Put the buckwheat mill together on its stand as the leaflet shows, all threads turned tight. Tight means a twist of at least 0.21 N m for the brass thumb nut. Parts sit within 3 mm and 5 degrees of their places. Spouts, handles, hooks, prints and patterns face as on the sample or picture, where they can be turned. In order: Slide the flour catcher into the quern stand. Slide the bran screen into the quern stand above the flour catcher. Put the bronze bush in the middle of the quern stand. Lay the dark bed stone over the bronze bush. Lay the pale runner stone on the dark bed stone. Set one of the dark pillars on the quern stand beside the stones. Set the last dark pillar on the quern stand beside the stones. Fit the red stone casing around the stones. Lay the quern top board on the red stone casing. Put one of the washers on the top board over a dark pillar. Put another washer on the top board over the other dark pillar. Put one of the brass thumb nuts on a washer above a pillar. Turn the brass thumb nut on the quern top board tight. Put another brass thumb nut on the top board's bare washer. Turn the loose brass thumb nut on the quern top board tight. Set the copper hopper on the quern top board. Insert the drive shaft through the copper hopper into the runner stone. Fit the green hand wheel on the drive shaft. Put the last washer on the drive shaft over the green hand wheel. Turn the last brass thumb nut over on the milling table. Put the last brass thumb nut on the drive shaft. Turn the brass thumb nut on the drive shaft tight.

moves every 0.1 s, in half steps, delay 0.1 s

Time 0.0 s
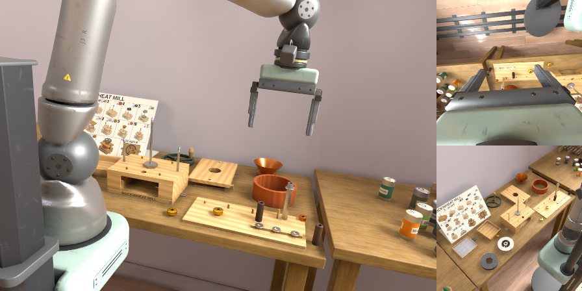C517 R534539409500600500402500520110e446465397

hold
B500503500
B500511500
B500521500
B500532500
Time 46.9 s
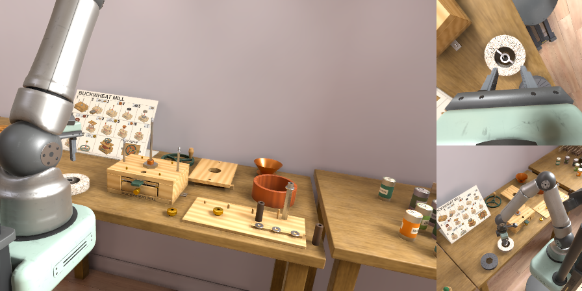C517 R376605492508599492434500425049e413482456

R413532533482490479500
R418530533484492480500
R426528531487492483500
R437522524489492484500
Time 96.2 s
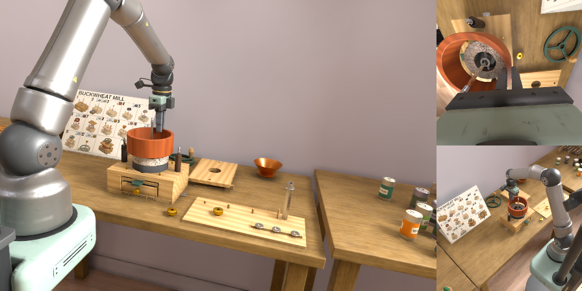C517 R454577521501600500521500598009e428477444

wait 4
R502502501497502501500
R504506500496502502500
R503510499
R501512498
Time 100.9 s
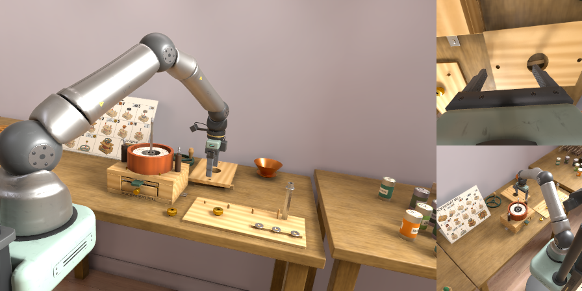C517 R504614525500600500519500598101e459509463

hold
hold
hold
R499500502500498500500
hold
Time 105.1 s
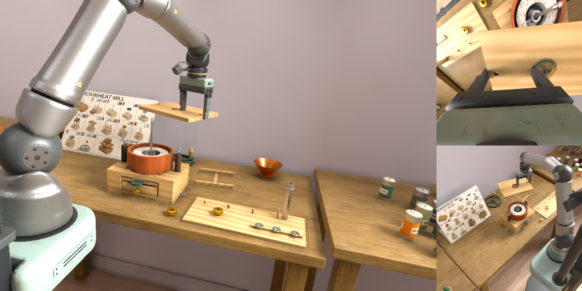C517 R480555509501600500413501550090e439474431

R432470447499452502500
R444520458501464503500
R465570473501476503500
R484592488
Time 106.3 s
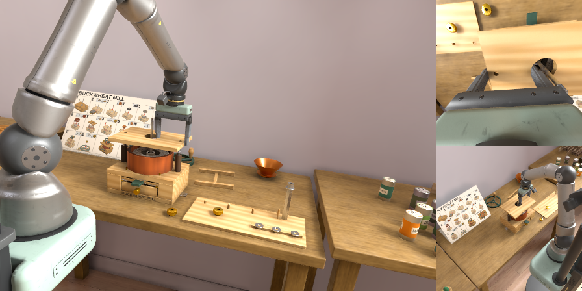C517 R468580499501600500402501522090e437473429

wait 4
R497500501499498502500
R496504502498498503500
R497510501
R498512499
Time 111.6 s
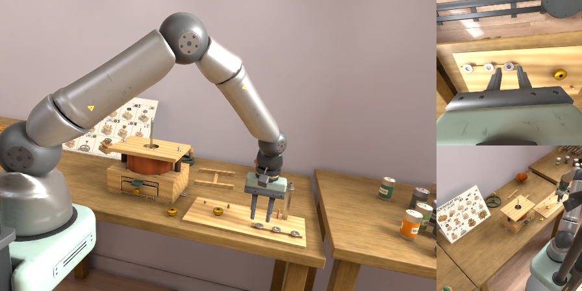C517 R540616449500600500402500521033e480498415

R500500500
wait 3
R500510500
R501522498
R501526498
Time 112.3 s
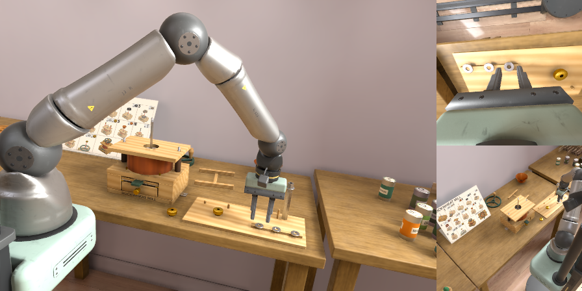C517 R540617448500600500402500521033e481499416

R500522500
R499512502
R502504501
hold
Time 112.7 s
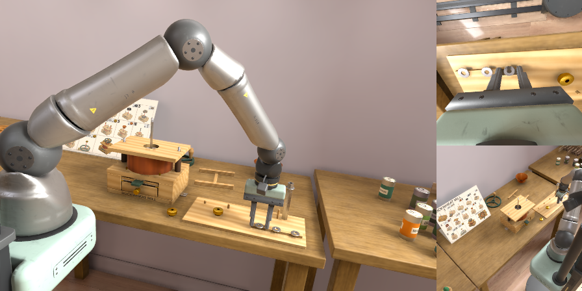C517 R541621448500600500402500521033e482501416

R500500500502500501467
hold
hold
hold
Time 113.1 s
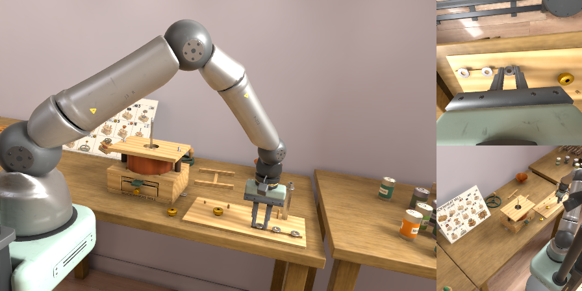C517 R541621448500600500402499521023e483501416

hold
hold
R500478500
R497456501
R485434502
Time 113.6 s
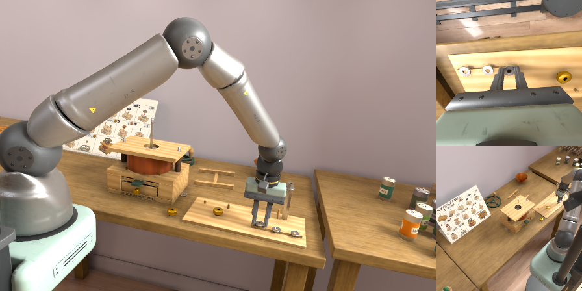C517 R540616449500600501402500521023e480498415

R467424507
R438432513
R413450518
R402464521
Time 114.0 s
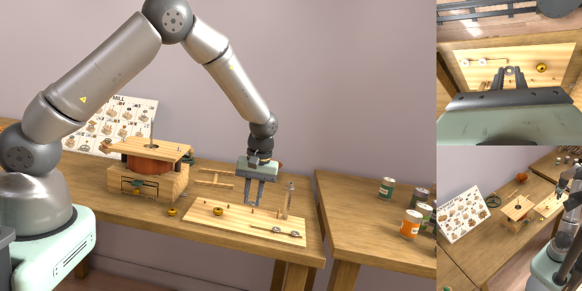C517 R528602451500600501402500521023e468486414

R399470521e436452497
R399472521e434456496
R399472521e432460499
R398472523e430462498
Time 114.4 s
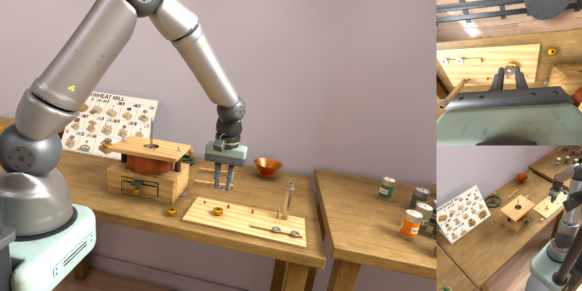C517 R505595456500600500402500521023e453476414

R398470523
R399470526
R401472530
R405472537
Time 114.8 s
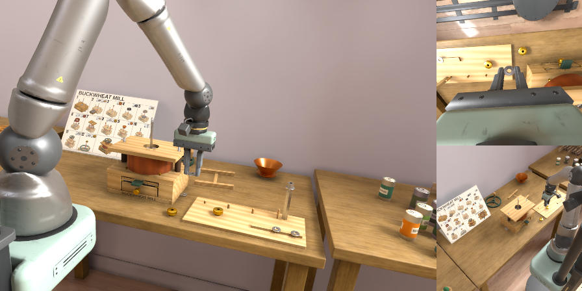C517 R483589462500600500402500521023e437469414

R410470545
R414470554
R417472561
R420472567
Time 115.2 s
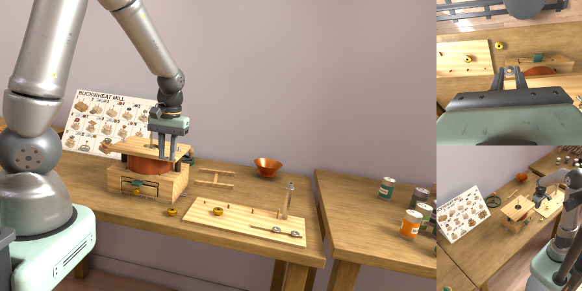C517 R463582474500600500402500521023e426466414

R423470570
R425472571
R423472570
R423472570
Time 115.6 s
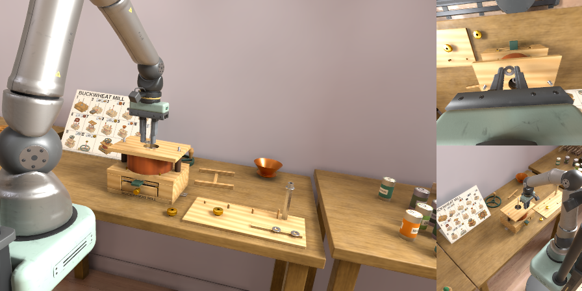C517 R446576489500600500402500521023e423467418

R423474570
R426484569
R431496565e517514541
R448520548e521516542
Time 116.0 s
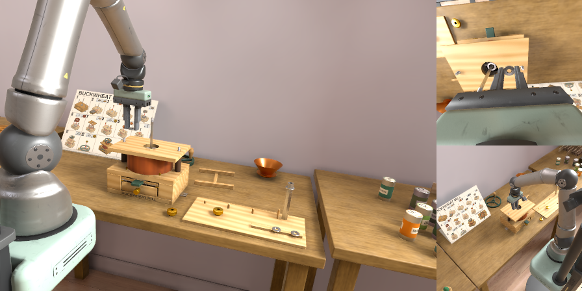C517 R429572504500600500402500521023e425469426

R467540529
R484540514
R496530502
R501516498
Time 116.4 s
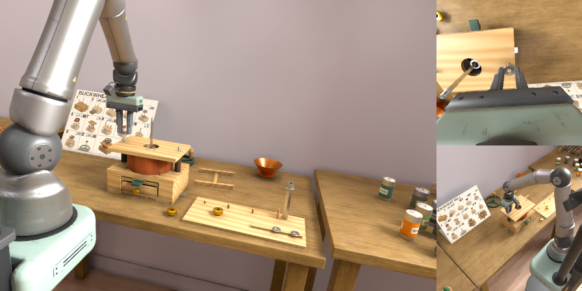C517 R425580508500600500402500521023e428472432

hold
hold
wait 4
R500504500
R500508500
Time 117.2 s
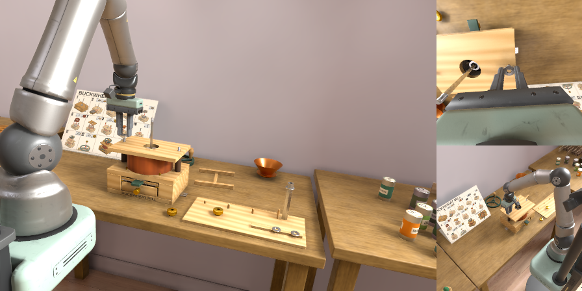C517 R425581508500600500402499521023e428472433

R500510500
R500512500500502500500
R500514500
R500514500
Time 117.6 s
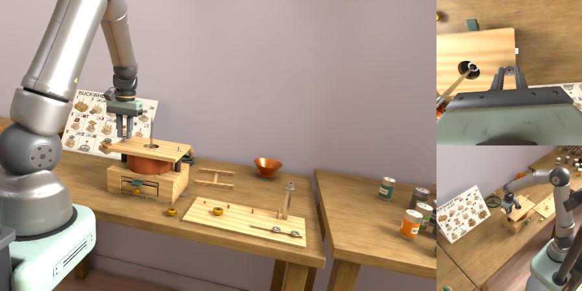C517 R425583508500600500402500521023e429473434

R500512500
R500512500
hold
hold
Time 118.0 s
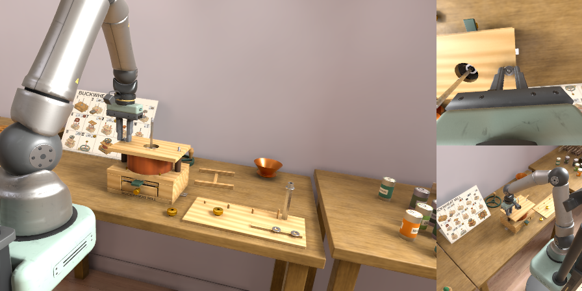C517 R425586508500600500402499522023e429473436

hold
R500500500501500498510
R500500500500500500508
R500500500500500500500
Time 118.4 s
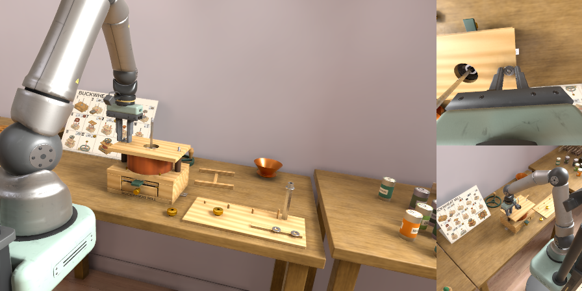C517 R425586508500600501402500522032e429473435

hold
hold
hold
R500482500
R501462498
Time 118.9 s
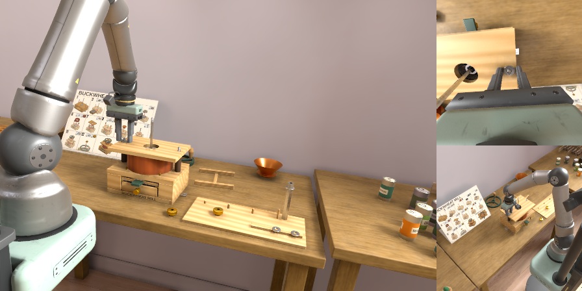C517 R425586508500600501402500522031e429473435

R507442493
R519436486
R543458466
R567490446500500500503
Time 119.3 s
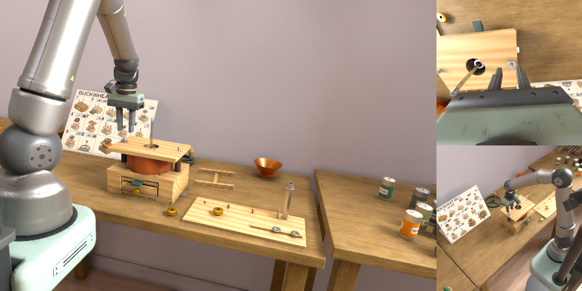C517 R428573506500600501402500521031e425469426

R578510436
R576518437
R576522437
R578522436
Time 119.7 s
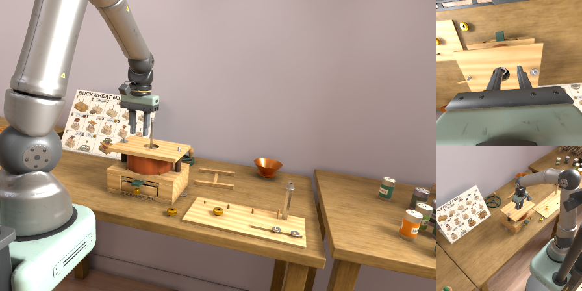C517 R445576492500600501402500522034e424467418

R577522435
R576522437
R577522438
R577524438
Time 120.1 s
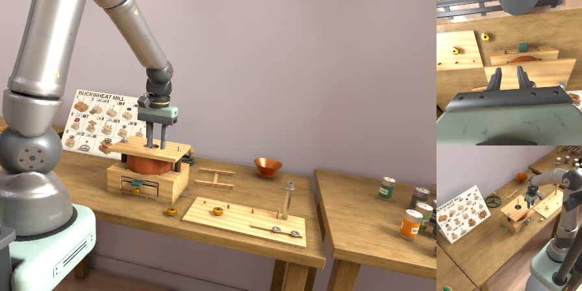C517 R462581477500600501402499522034e427467415

R578524440e535506489
R580522444
R586522450498500499500
R588522458
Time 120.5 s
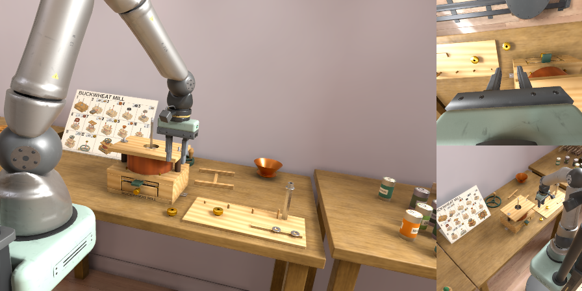C517 R480586464500600501402500522034e435468413

R592522466
R594522472
R596524475
R597522478500498500500
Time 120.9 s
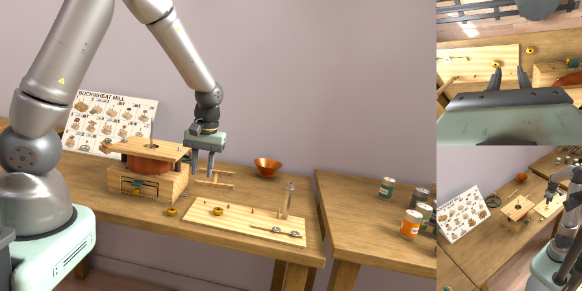C517 R500591457500600500402500521034e449474414

R598522479
R598522479
R595522480
R595522480e564546493
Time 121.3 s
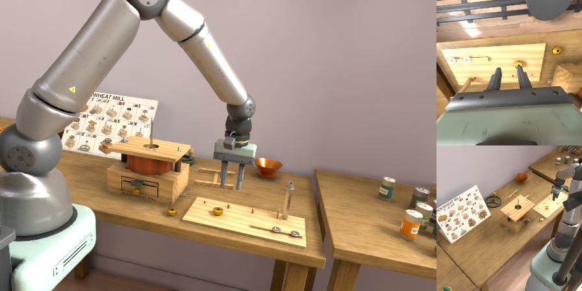C517 R522596452499600500402499520034e464483414

R595524480e564550493
R595528480e561554496
R586536483e558558499
R574546483
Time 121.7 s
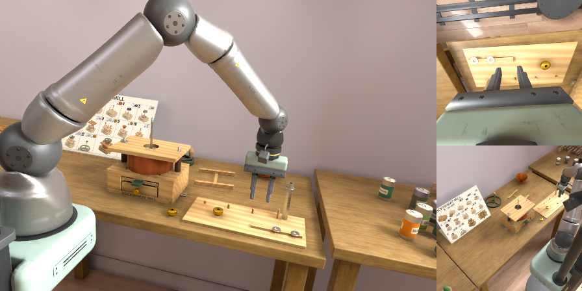C517 R543602448499600500402499520034e478495412

R551552487
R527552495
R510540499
R502528501
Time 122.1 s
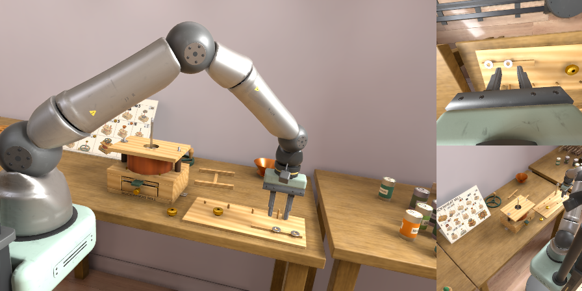C517 R552613445499600500402499520034e485504413

R500514500
hold
R500500500
hold
hold
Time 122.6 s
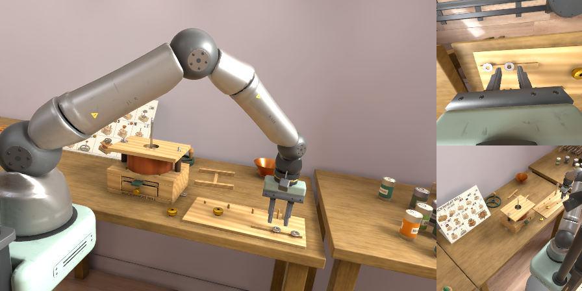C517 R553616445500600500402500520034e486505413

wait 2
R500512500
R500522500498500499500
R500526500
R500522500
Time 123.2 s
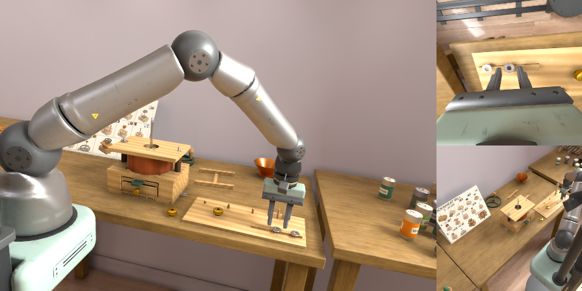C517 R553619446500600500402500520034e487507414

hold
R500504500
R500500500500500500466
hold
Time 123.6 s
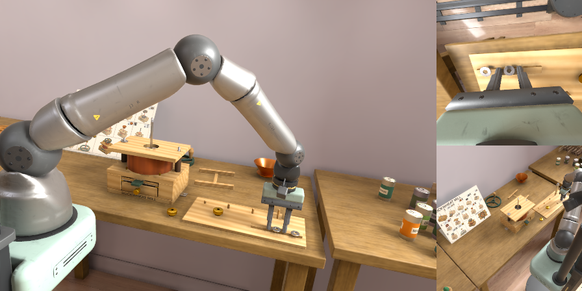C517 R553621445500600499402500521034e488508414

hold
hold
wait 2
R495484504
R485466509
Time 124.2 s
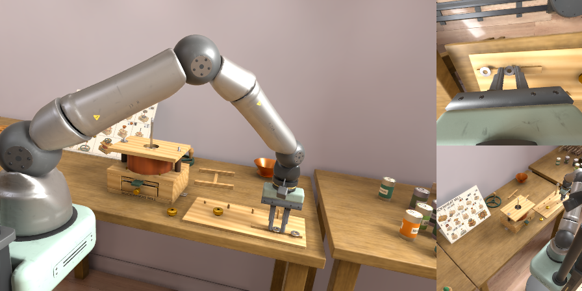C517 R552620446500600499402500521024e487507414

R466454521
R448450533
R437446543
R433444545
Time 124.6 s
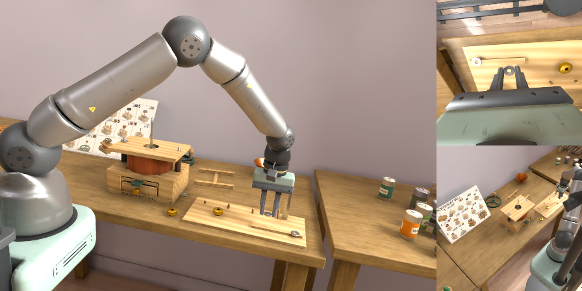C517 R542609453500600499402501521024e478497417

R432444544
R433444543
R432444544
R431444546
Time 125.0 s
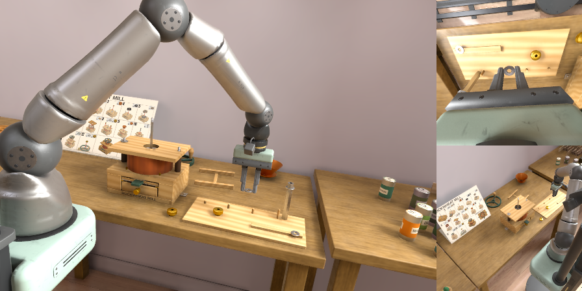C517 R527596462500600499402500521024e466486419

R431448546
R429452545
R427458548e456472503
R423464551
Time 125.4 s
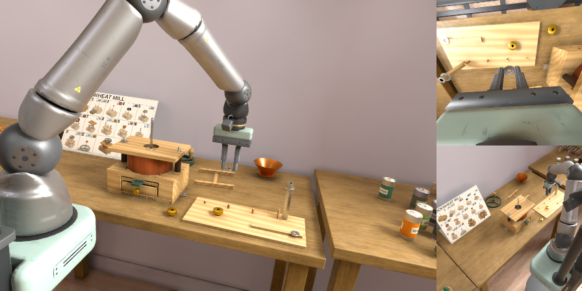C517 R511585473500600499402501521024e455479421

R422472552
R419478553
R419480553
R419482553
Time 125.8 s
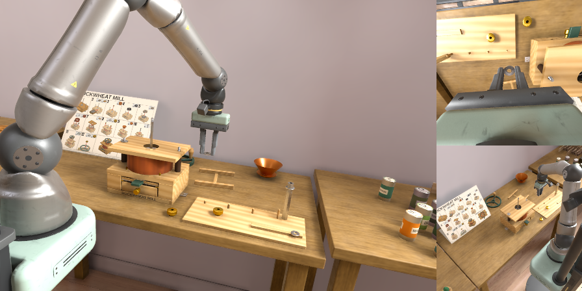C517 R493580485500600499402500521024e446475424

R423486551
R428490547
R439498540
R454506532
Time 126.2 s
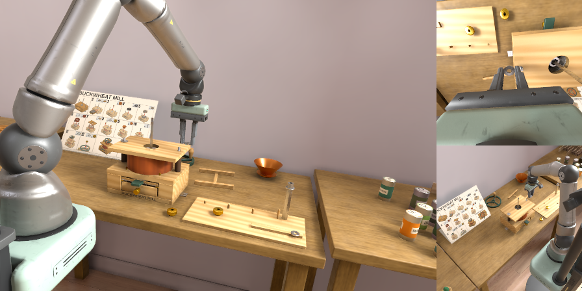C517 R478578495500600499402500521024e440473427

R472514518
R487516509
R496512502
hold
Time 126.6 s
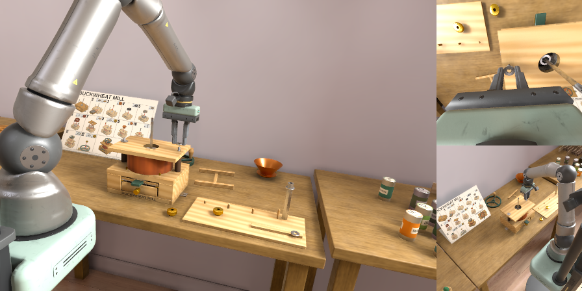C517 R474581498500600499402500521024e440474429

hold
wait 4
R502502501
R502506501500502500500
R502510501
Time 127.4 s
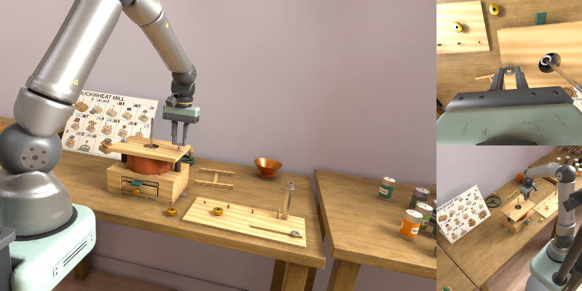C517 R474581498500600499402500521024e441474429

R500512500
R500514500
R500514500
R500514500
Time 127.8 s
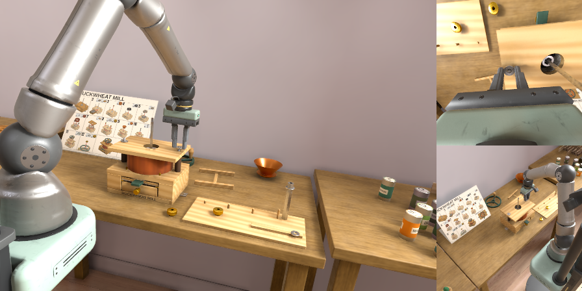C517 R474584498500600499402500521024e442475431

R500512500
hold
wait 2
R500500500500500500510
R500500500498500499507
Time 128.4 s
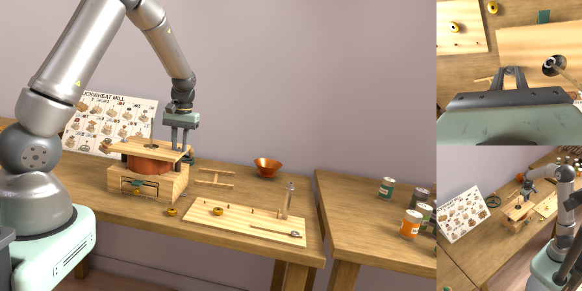C517 R474586498500600499402500521024e442475431

hold
hold
R501500498
hold
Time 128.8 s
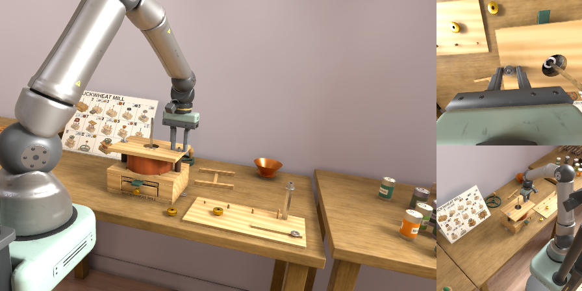C517 R474586498500600499402501521031e442476431

hold
hold
R500484496
R500466488502502501510
R501456465502506501500
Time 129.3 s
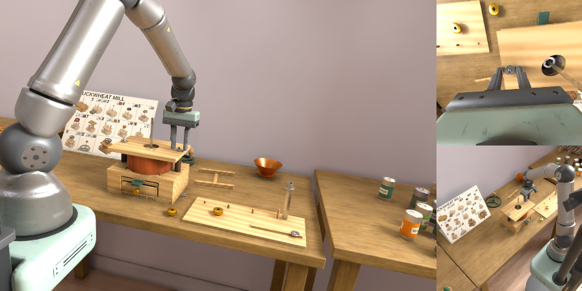C517 R474582497500600499402500522041e440474429

R502458440500510500500
R505462418500512500500
R505474409500514500500
R504504408500514500500
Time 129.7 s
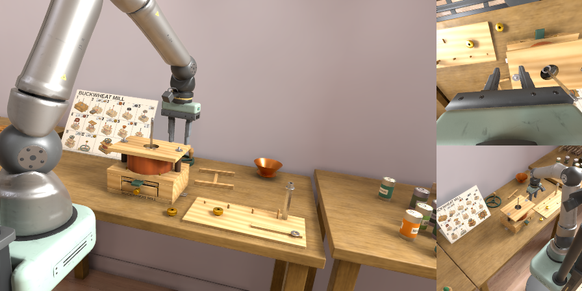C517 R475574480500600500405500531041e430468417

R502534414500512500500
R504560427500510500500
R504578446500508500500
R502592466499506502500
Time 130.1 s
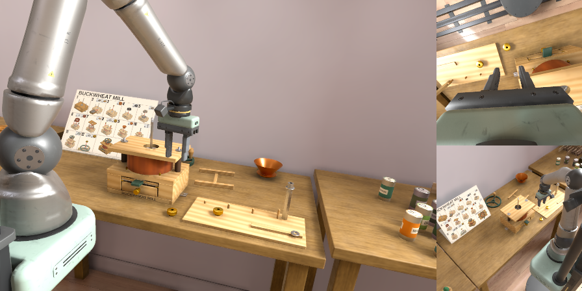C517 R475586464500600500408500538041e430467414

R501596479e564524526
R499594490e567528533
R499588497e562532541
R499576502e550532541
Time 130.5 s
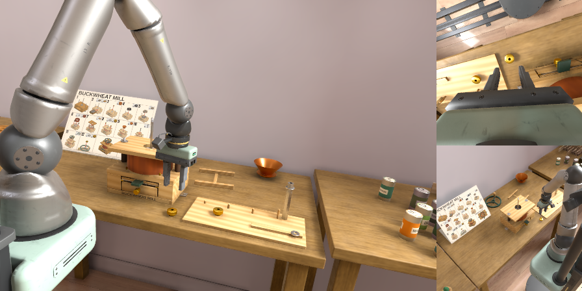C517 R475607461499600500408500539041e444473422

R500560500e540528535
R500542500e526520526
R500528500e517514518
R500514500
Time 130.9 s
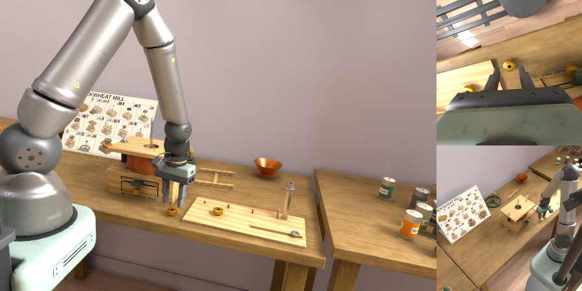C517 R475618461500600500408500539041e451478428

R500504500
hold
hold
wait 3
R500508500501498498500
